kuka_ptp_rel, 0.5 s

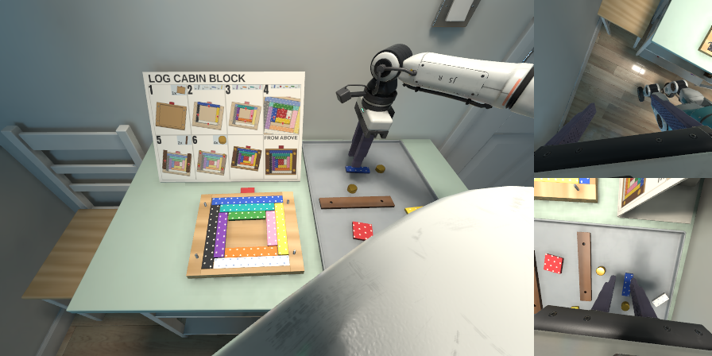R joints 66 85 -72 93 -92 84 -45, 393 -526 74, 0 0 -100, 79 -61 -1, 34. L joints 33 120 -10 124 126 -96 25, 259 402 307, 0 0 -100, 0 -100 0, 128. Torso joints 357. Base. Head -34 48. Camera 135 -44 525, 55 -38 -74, -56 -83 0

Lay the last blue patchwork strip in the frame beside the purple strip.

R: PTP_REL {A1 -3.63, A2 -0.11, A3 -1.75, A4 -5.55, A5 0.68, A6 -6.07, A7 -5.18}
L: PTP_REL {A1 0.13, A2 0.01, A3 -0.10, A4 0.04, A5 0.00, A6 -0.01, A7 -0.02}
